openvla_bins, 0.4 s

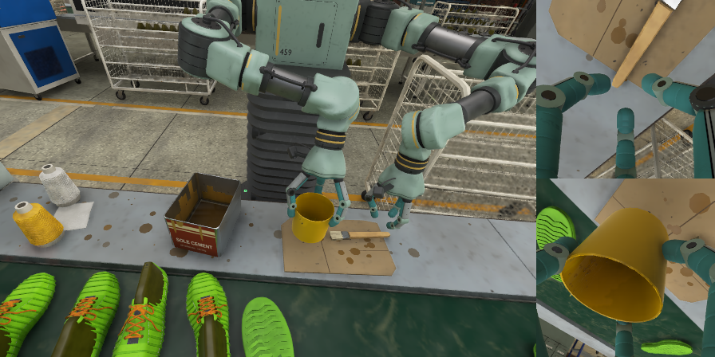R 105 74 559, -13 94 32, 96 3 29, 82, tips 0 -55 146, 40 21 146, -41 22 146. L 299 96 627, -4 81 58, -90 -28 33, 34, tips 0 25 147, 21 -12 147, -22 -12 146. Camera 541, 6 -76 -65

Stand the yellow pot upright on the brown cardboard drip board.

129 159 152 126 127 128 119 128 128 128 128 128 128 128 128 128 128 128 128 128 128 128 60 128 128 128 128 128 128 128 128 128
